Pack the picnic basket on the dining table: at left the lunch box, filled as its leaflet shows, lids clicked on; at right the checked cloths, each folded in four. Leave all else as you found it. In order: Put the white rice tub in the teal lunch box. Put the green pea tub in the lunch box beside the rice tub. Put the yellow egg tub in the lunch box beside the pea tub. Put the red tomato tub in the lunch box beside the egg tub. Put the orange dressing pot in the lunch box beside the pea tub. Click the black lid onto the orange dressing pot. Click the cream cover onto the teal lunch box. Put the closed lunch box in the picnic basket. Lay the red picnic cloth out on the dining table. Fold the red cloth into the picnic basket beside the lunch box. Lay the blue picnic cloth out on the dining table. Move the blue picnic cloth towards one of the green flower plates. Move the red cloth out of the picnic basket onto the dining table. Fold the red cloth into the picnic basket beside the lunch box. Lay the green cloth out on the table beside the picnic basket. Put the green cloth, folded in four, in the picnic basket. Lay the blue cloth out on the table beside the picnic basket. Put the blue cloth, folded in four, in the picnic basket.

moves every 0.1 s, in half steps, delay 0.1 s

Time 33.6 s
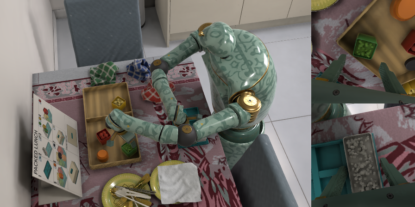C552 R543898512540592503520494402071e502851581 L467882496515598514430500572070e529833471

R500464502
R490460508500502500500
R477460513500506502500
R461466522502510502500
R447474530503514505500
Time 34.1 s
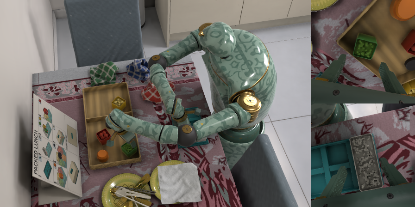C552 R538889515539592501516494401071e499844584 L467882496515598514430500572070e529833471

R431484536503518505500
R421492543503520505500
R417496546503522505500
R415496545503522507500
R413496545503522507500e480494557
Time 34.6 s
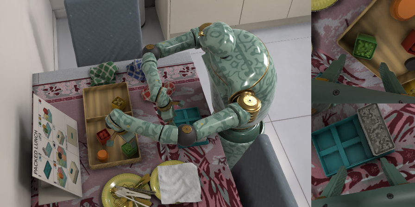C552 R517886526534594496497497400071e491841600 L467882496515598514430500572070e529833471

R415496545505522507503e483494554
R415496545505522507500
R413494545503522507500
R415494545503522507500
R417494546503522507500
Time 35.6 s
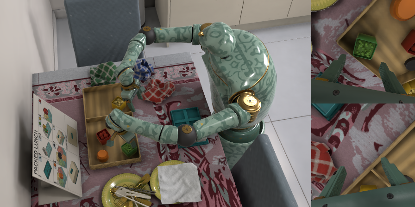C552 R470884551521597490457500410074e487835624 L467882496515598514430500572070e529833471

R417494546503522507500
R426496540503520507500
R438496532503516505500
R454496523501512504500
R470496518501508504500
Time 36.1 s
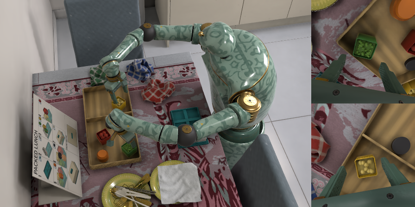C552 R452883561515598489443500418074e487832625 L467882496515598514430500572070e529833471

R483498511
hold
hold
hold
L502506500
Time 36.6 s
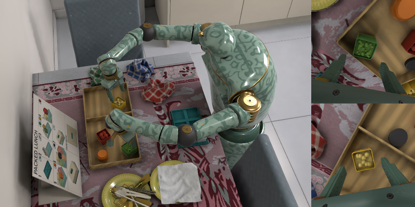C552 R450883563514598490442500419074e487832625 L467882496515598514430500572070e529833471

L502514500
L502524500500502500500
L502532502500502500497
L500542502500502500500
L500548500500502500500
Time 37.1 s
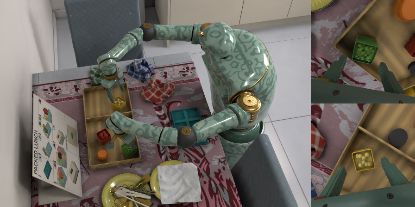C552 R450883563514598490442500419074e487832625 L467889496515598514431500573067e529837471

L502544500500502500500
L502536500
L502526502500502502500
L502520500
L502510500500502500500
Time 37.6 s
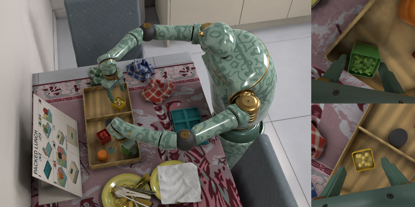C552 R450883563514598490442500419074e487832625 L467899496515598514433500574067e529843471

hold
hold
hold
L500498500500500500494
hold
L502498500500500500494
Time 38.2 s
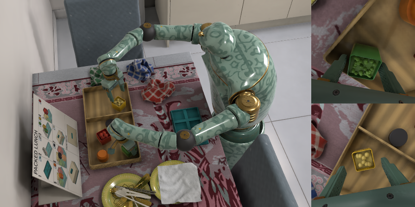C552 R450883563514598490442500419074e487832625 L467899496516598514433500574061e529843471

L502498500
L502498500500500500494
hold
hold
hold
R502500500 L500490500
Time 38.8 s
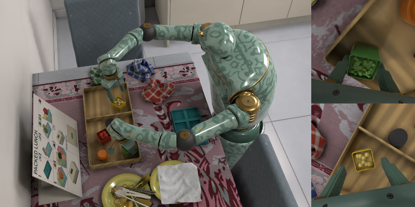C552 R450883563514598490442500419074e487832625 L467899496516598514433500574054e529843471

R502502500 L500482500
R502504502 L502472500
R502506502 L504464501
R502508500 L507458504
R500508500 L513454507500502500500
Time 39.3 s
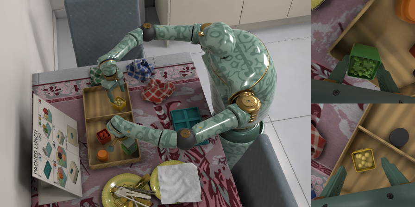C552 R450885563514598490442500419074e487833625 L467892496516598514433500574054e529839470

R502508500 L524458511500506500500
R502510500 L537468518500508500500
R502510500 L552478525500512500500
R502510500 L563486532500514498500
R502510500 L574492536500516498500
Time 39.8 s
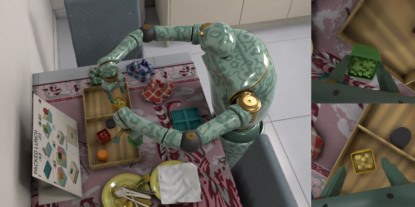C552 R450888563514598490442500419074e487835626 L478884501516598512440500580054e535834462

R500510500 L582496540500518498500
R500508500 L583498542500518498500
R502508500 L585498543500518498500
R502510502 L585498543502520498500
R502510502 L585498543500520498500
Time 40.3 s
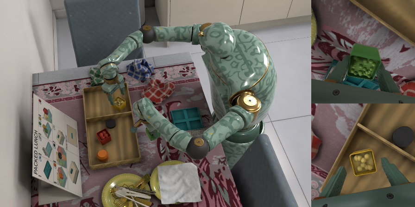C552 R450891563514598490442500419074e487836626 L500884512518598509454500589054e542832455

R502510500 L583500542500518498500
R502510500500500500497 L583500542500518498500
R502510500500500500497 L583498540500518498500e502502498
R500510500 L583498542500520498500
R500510500 L583500542500518498500
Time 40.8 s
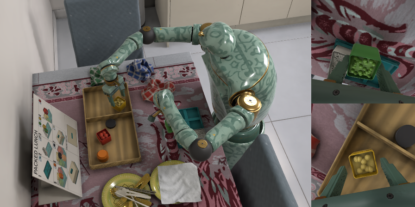C552 R450894563514598490442500419071e487838626 L522884522519598505470501595054e543832453

R502510500 L580500539500516498500
R502510500 L576502535502514498500
R502508502 L569506529502512498500
R500510500 L561510523500508498500e488510510
R500510500 L551514519500504500500
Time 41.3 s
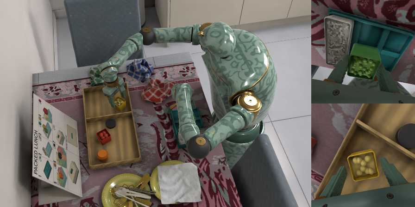C552 R450897563514598490442500419071e487840626 L541886530520598503481501598054e541831456

R502510500 L540522515
R502508502 L531526509
R502508500 L522526505
R500508500 L512524502
L506520501
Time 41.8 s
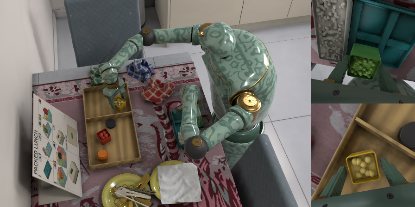C552 R450900563514598490442500419071e487841626 L548892532520598503482500598054e539836457

R502502500 L502514500
hold
hold
hold
L500500502
L499502504
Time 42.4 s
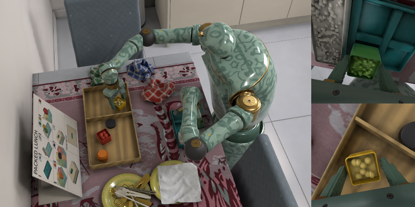C552 R450900563514598490442500419071e487842626 L548894532520598504482500598054e539838457

L501506504
L501506504
L502506502
L502506500
L502506500
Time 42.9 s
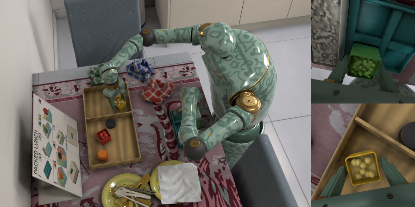C552 R450900563514598490442500419071e487842626 L548896532520598504482500598054e538839458

L500508500
L500508500
L502506500
L502506500
L502506500500502500500
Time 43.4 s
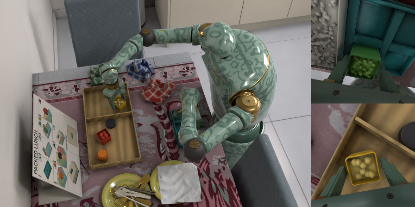C552 R450900563514598490442500419071e487842626 L548899532520598504482500598054e538841458

L500508500
L500508500
L502498500
hold
hold
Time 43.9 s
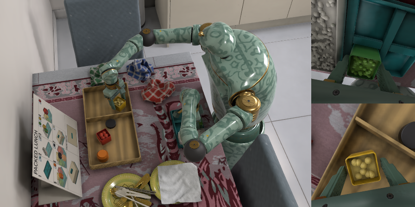C552 R450900563514598490442500419071e487842626 L548899532521598503483500599054e538841458

hold
hold
hold
L500500500500500500510
L500500500500500500509
hold
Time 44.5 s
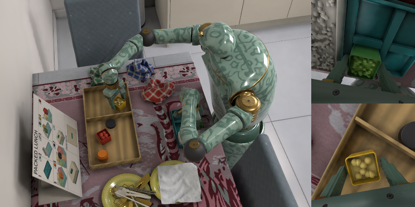C552 R450900563514598490442500419071e487842626 L548899532521598503483500599064e538841458

hold
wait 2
R502498500500500500494
hold
R500498500500500500494
hold
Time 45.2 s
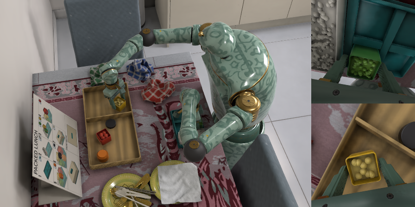C552 R450900563514598490442500419060e487842626 L548899532521598503483500599063e538841458

R502500500500500500494
hold
R502500500500500500494
hold
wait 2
R500492500 L502492500
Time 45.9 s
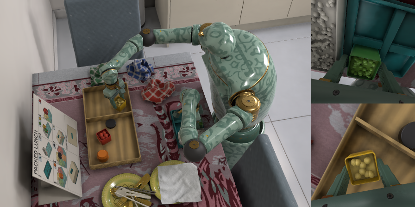C552 R450900563514598490442500419054e487842626 L548899532521598503483500599063e538841458

R500486500 L502486500
R502476500 L502480500
R502468500 L500474500
R502460500 L500466500
R502456500 L500460500
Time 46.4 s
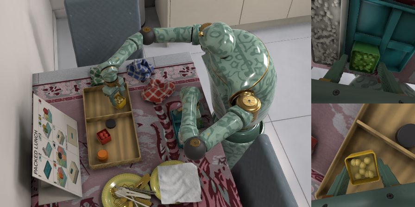C552 R450894563514598490442500419054e487838626 L548893532521598503483500599063e538836458

R509456498500498500500 L499460496
R516462493500494500500 L496464489500500502500
R527470487500490500500 L492468480499500504500
R540476484500488500500 L488470471499500506500
R552482478500484500500 L480474459498502508500e538488465
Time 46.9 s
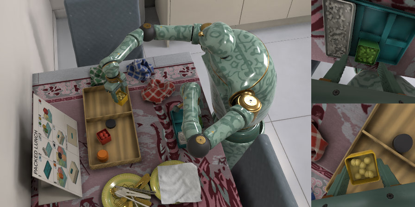C552 R455885561515598491447500415054e487833626 L546884528518598503483500599063e543828454

R561490472500480500500 L476478450498502508500e545498462
R570494468500476500500 L474482441498502510500
R572496468500474500500 L474484439498502512500
R574498469500476498500 L472482439496502511500
R574498469500476498500 L470482438496502511500
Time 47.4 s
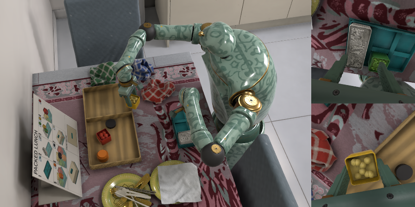C552 R473883552516599494466500406054e487832624 L539879513509600502485500599063e557827443

R574498469500474500500 L470482438498502512500
R573496466500474500500 L472482439498502512500
R573496466500476498500 L472482439496502511500
R572496468500476498500e503506466 L470482438496502511500
R574498469498476500500 L468484440498504512500
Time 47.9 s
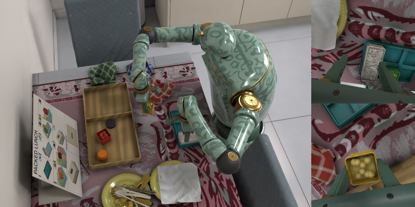C552 R492883543517598498489500401054e488832616 L530874497498600500487500599063e571828436

R574498469500476500500 L465486444498504512503
R572496468500476500500 L460486449498504512500
R572496468500476500500 L457490454498504512504
R570500470500478500500 L448494458497504514500
R567504475500482500500 L442496463497504514500
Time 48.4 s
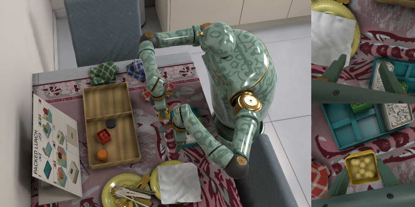C552 R511883534517599502511500401054e490831604 L518871483488599499491500600069e576832434

R564506479498488500500 L440496467499504514500
R561508482498492500500 L437496470499506514504
R552512488500494498500 L436498472497506514500
R542518493 L436498472497506514500
R534526495500500500500 L435498470499506514500
